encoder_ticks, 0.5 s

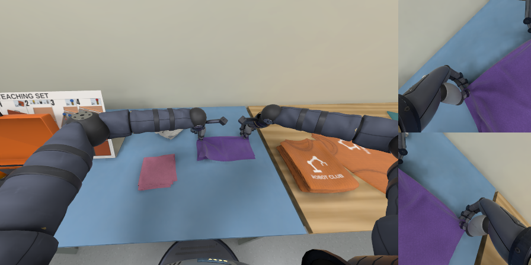R joints 91 55 -107 99 65 -51 49, 582 -264 24, -11 -1 -99, 99 11 -11, 0, tips 17 44 123, 24 57 125, 6 55 124, -10 43 56, -22 42 51. L joints 85 12 -99 85 55 -71 78, 580 -36 24, -11 0 -99, -99 7 11, 0, tips 17 -42 122, 23 -56 125, 6 -56 124, -10 -43 56, -22 -42 51. Torso joints 619. Base. Head -3 46. Camera 131 -4 532, 70 -4 -72, -5 -100 0
3083,2670,828,3173,2785,1468,2608,0,17,44,123,24,57,125,6,55,124,-10,43,56,-22,42,51,3011,2185,923,3019,2672,1245,2940,0,17,-42,122,23,-56,125,6,-56,124,-10,-43,56,-22,-42,51,619,0,0,2048,2015,2570

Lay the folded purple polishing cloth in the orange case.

3072,2657,833,3149,2757,1487,2621,27,15,26,124,23,67,125,6,67,125,-10,41,63,-21,39,59,3014,2177,910,2993,2655,1271,2939,28,15,-25,124,24,-67,125,6,-68,125,-10,-41,63,-21,-39,58,620,0,0,2048,2015,2570
